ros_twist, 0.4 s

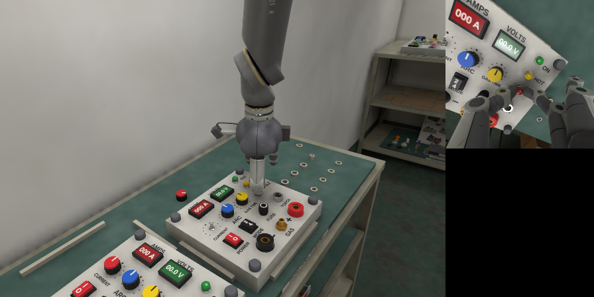R 522 18 82, 3 -5 -100, 51 -86 6, 10, tips 0 -18 175, 30 102 174, 0 15 178, -30 102 174. Base. Camera 179 510 501, 60 -65 -48, -75 -66 -5

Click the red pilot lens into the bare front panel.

twist: {linear: {x: 0.000, y: 0.000, z: -0.003}, angular: {x: 0.00, y: 0.00, z: 0.00}}
gripper: {position: 0.012}
thumb: {thumb_x: 0.000, thumb_y: -0.023, thumb_z: 0.007}
index: {index_x: 0.000, index_y: -0.016, index_z: 0.014}
middle: {middle_x: 0.000, middle_y: 0.032, middle_z: 0.012}
ring: {ring_x: 0.000, ring_y: -0.016, ring_z: 0.014}
cmd_vel: {linear: {x: 0.000, y: 0.000}, angular: {z: 0.000}}
